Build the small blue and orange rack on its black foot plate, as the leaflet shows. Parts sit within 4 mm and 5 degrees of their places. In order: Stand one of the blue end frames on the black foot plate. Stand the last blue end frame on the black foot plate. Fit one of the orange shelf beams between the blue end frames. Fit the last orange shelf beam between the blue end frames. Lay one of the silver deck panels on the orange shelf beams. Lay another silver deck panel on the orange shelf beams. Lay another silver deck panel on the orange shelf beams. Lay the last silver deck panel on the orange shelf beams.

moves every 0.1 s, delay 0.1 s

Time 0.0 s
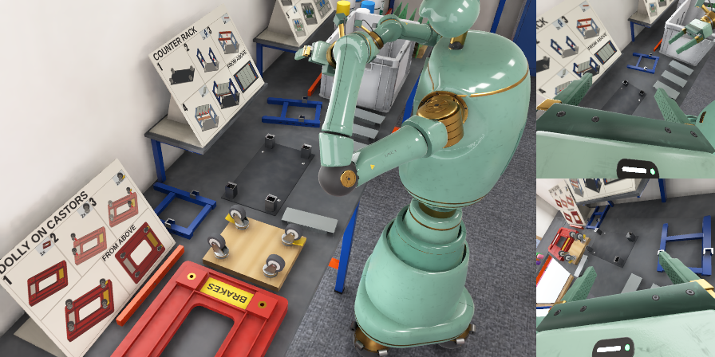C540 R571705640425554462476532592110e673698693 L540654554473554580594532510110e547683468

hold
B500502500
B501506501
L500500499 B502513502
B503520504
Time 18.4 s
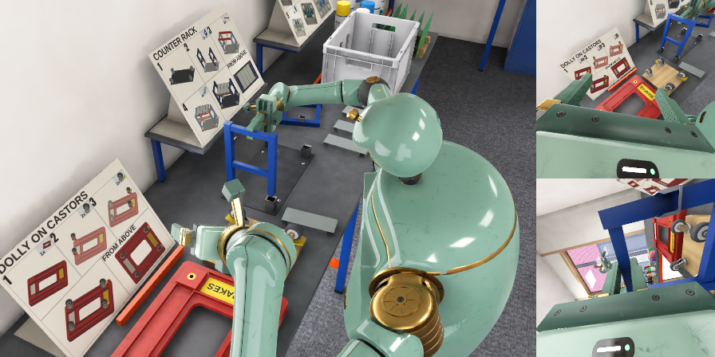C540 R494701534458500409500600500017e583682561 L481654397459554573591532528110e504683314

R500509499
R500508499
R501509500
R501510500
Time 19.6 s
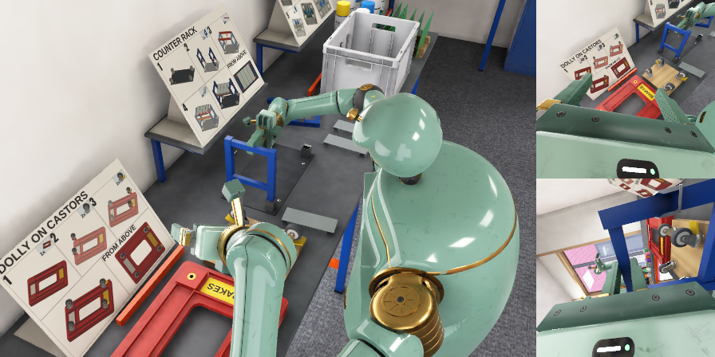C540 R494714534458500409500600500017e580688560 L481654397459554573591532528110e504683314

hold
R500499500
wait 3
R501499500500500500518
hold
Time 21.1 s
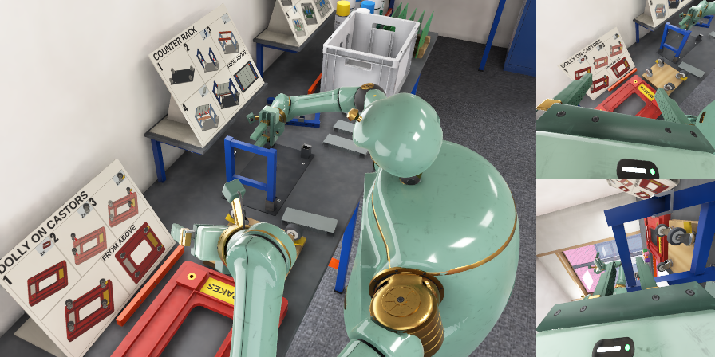C540 R498714542457503410499600503035e582686561 L481654396459554573591532528110e504683314

R511501521511503502500
R508504514515505503500
R507507509518506503500
R506509505520507504500
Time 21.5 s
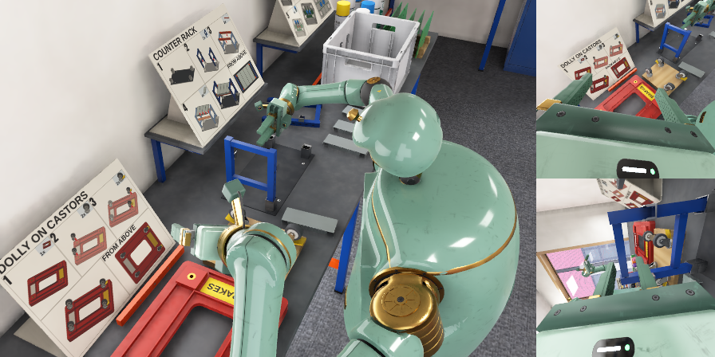C540 R501716549451519415497597523035e587680562 L481654396459554573591532528110e504683314

R504509502522508504500
R504510500523508504500
R504510500522508504500
R504510500522508504500
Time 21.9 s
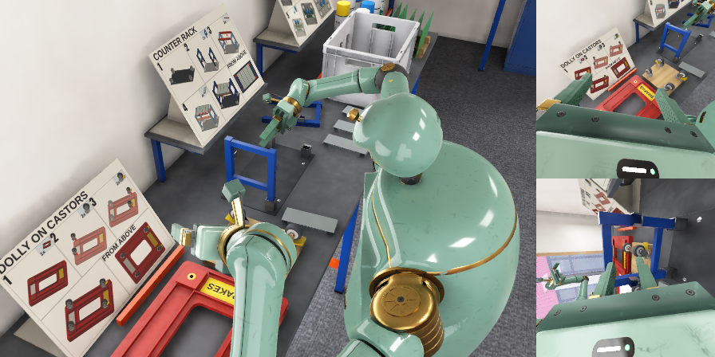C540 R503720549441540430495585553035e596668561 L481654396459554573591532528110e504683314

R503509500523509504500
R504509500523509504500
R504509501523508504500
R504509501523508504500
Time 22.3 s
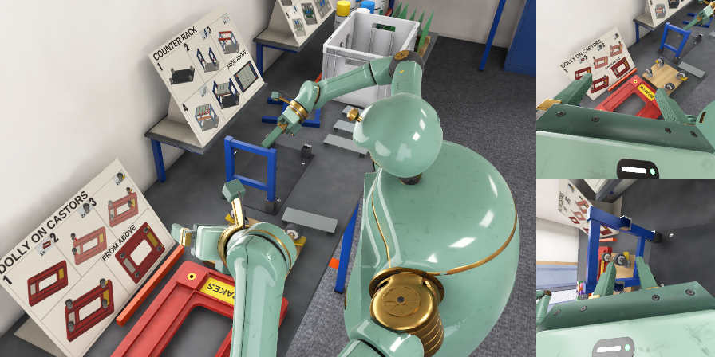C540 R504724549431555454499563577035e603658558 L481654396459554573591532528110e504683314

R504509501522508504500
R504508501522508504500
R504507501522508503500
R503505501520507503500
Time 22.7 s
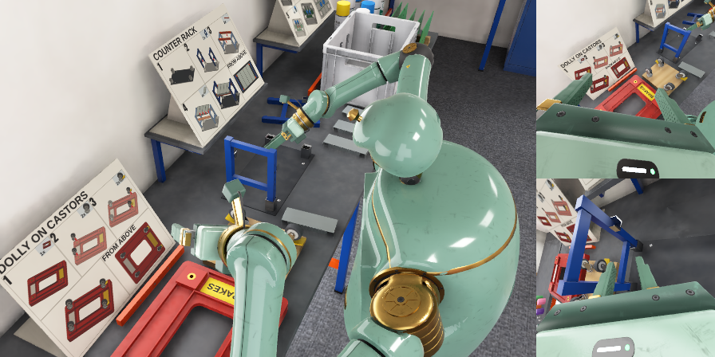C540 R505728549424562481506536593035e606651556 L481654396459554573591532528110e504683314

R503504501519506503500
R503504501517506503500
R503503501515505503500
R502502501513505503500
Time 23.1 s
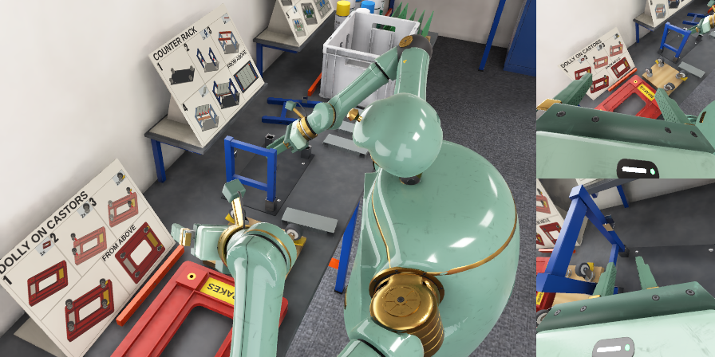C540 R506730549421561502513513598035e603646555 L481654396458554573591532528110e504683314

R502501501511504502500
R501501501508503501500
R501500501507502501500
R500500501
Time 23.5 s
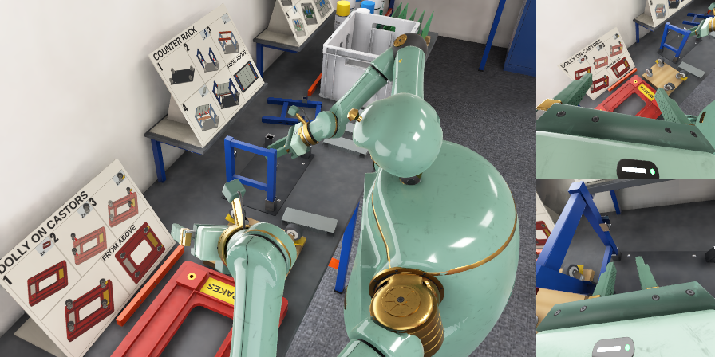C540 R507730550420558514517500599035e600646556 L481654396459554573591532528110e504683314

R500500500
hold
hold
B500499498
B500493492
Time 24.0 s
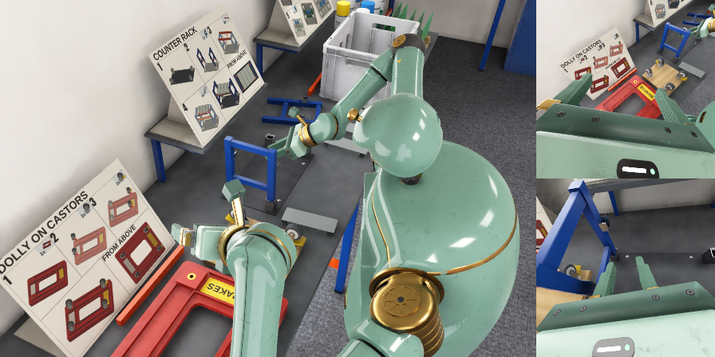C540 R507730550419557515517499598035e600646556 L481654396459554573591532528110e504683314

B500484482
B499475471
B498466460
B498459452
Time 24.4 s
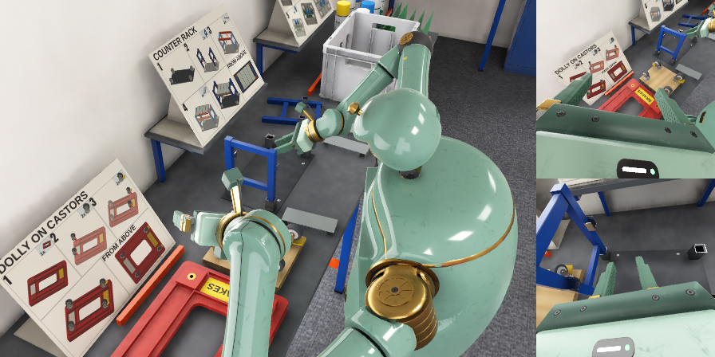C540 R517730562421558520524499597035e613646565 L481654411463554576592532522110e498683330

B498453445
B497448440
R501500501 B496445437
B496445435
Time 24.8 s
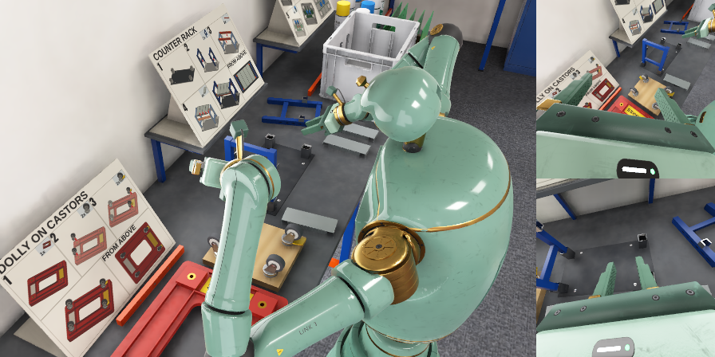C540 R545730592425558532539499592035e642646579 L486654448476554581594532507110e490683367

B497446436
B497449440
B497453446
B498460453
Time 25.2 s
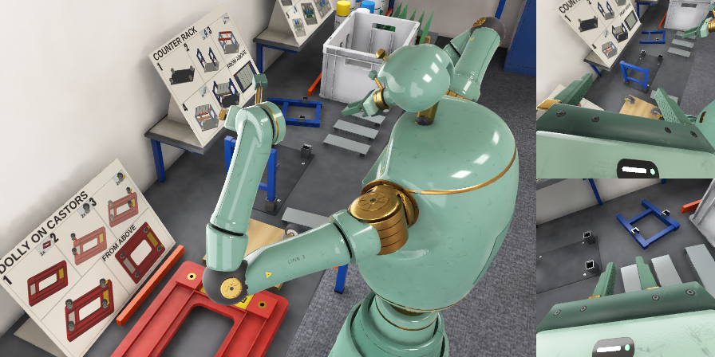C540 R583730618432558545555500584035e674646588 L499654488491554584594532490110e488683406

R500499498501501500500 B499468462
R499499498 B499476473
B500486484
R500498499500500500500
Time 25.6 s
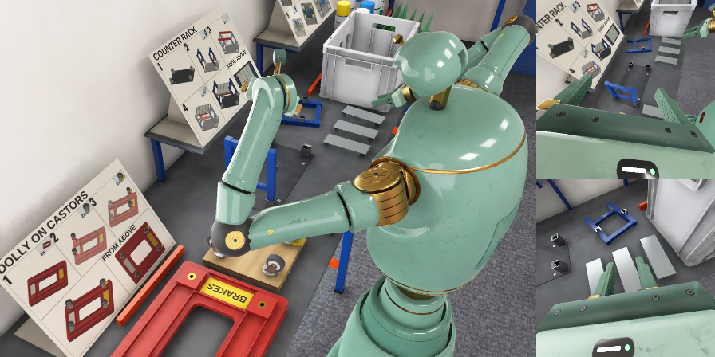C540 R605730630437557552563499578035e690647591 L509654508499554584593532480110e489683425

hold
hold
hold
hold
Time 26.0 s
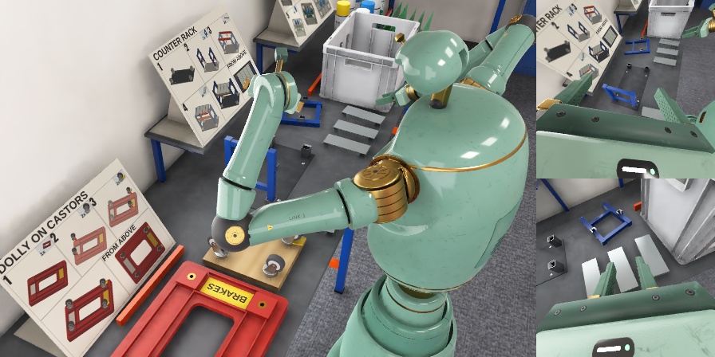C540 R606730631437557553564499577035e691647591 L509654509500554584593532480110e489683426

R495500503500504500496
R489501505500508500500
R483503509500512500500
R477504512500514500500
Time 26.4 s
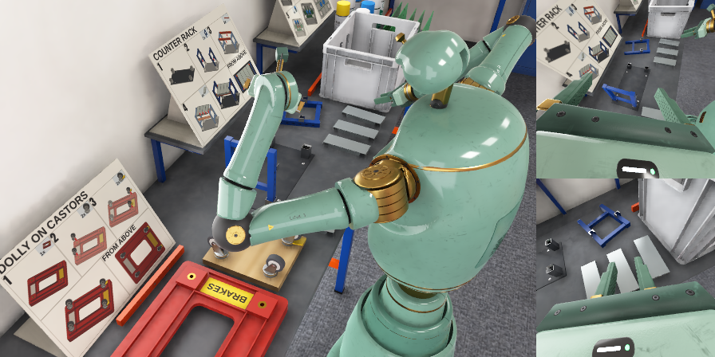C540 R603731632441557557569499572031e688651595 L509654509499554584593532480110e489683425

R471505515500517500500
R468507517500519500500
R466508518500519500500e478617503
R463507518500519500500
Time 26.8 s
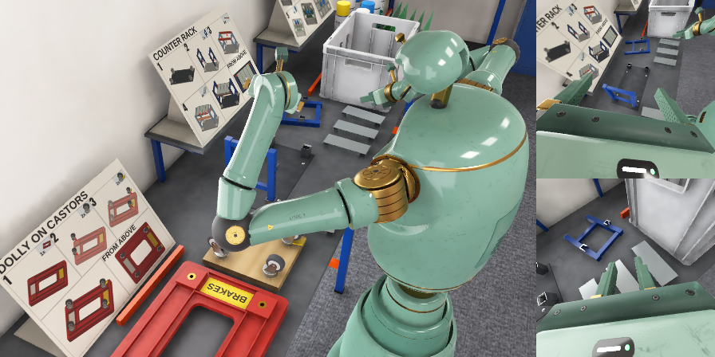C540 R592733639457557570585499553031e684688600 L509654509499554584593532480110e489683425

R458506517500519501500
R457507517500520501500
R457505518501520500500
R459504518501520500500
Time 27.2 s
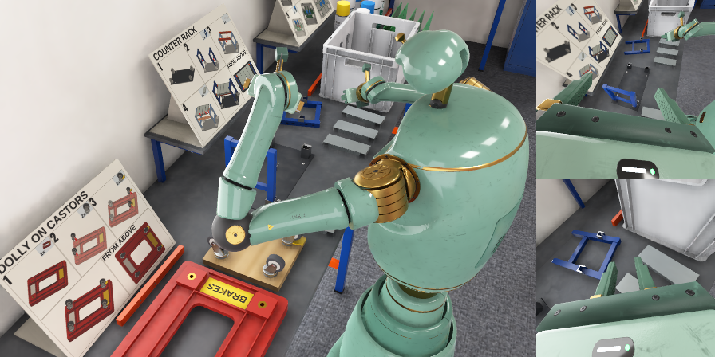C540 R575736647477558578596500528031e655717598 L509654509499554584593532480110e489683425

R462505517501519500500
R466505515502517501500
R471506514502515501500
R477508513502514501500
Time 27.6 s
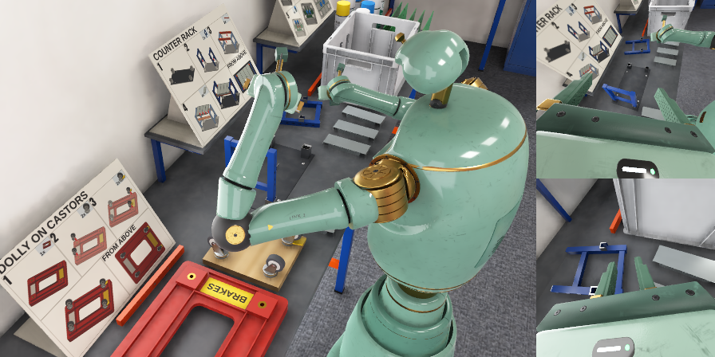C540 R560740654498558581600500502031e628721595 L509654509499554584593532480110e489683425

R485512513502511500500
R492515512502508500500
R497515510501504501500
R500512508501502501500
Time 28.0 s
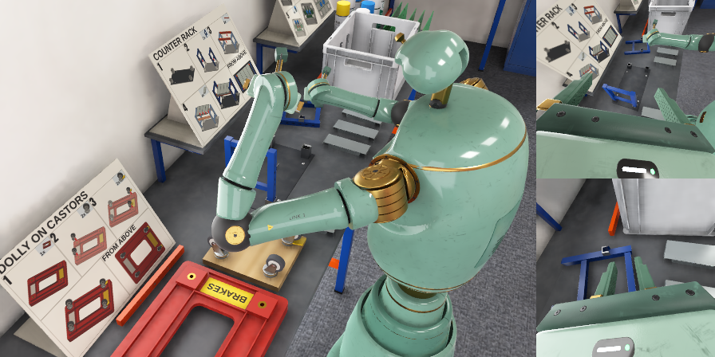C540 R555746659511558581599499487031e618719593 L509654509499554584593532480110e489683425

R500507506
R500503503
hold
hold
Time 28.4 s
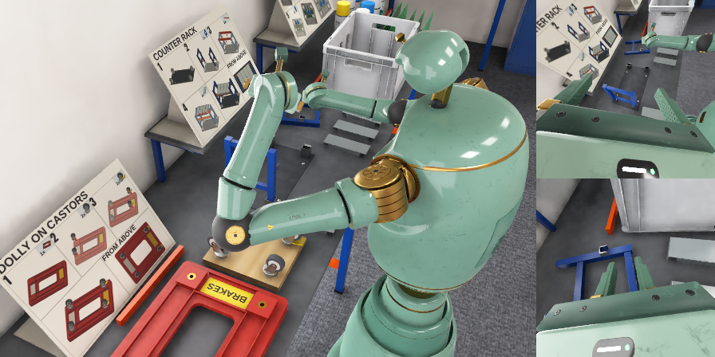C540 R555749661511557581599500486031e617719593 L509654509499554584593532480110e489683425

R500499500
R500500500
R501507503
R503515508500500501500
R503520510
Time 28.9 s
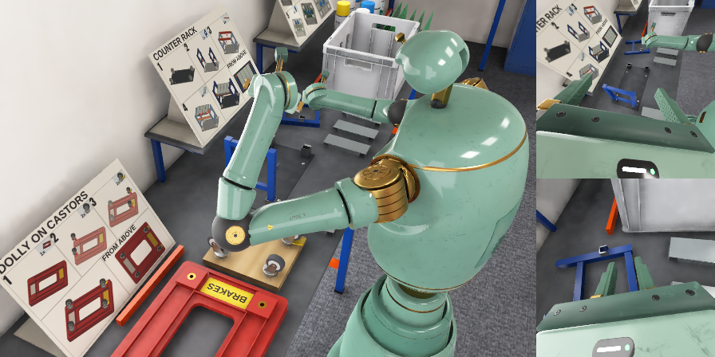C540 R555751662511557581599500487031e617719593 L509654509499554584593532480110e489683425

R503520510
R502519509
R501517508
R501514507
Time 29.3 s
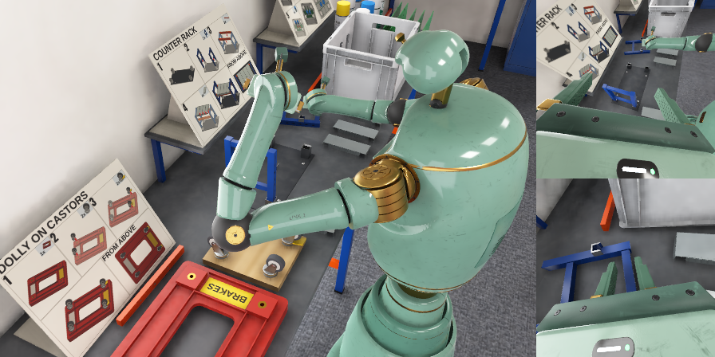C540 R556760666511557581599501486031e615718592 L509654509499554584593532480110e489683425

R501511506
R501508505
R501506503
R501503501
